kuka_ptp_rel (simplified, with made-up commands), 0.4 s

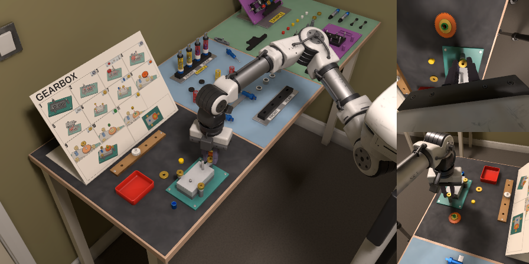R joints 19 111 -86 112 111 -86 154, 582 283 60, 0 0 -100, -87 -49 0, 19. Torso joints 513. Camera -7 815 952, 55 -45 -70, -64 -77 0

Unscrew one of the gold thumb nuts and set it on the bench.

PTP_REL {A1 -0.10, A2 -2.64, A3 1.76, A4 0.02, A5 -1.84, A6 -2.61, A7 -22.61}
GRIP(8.6)
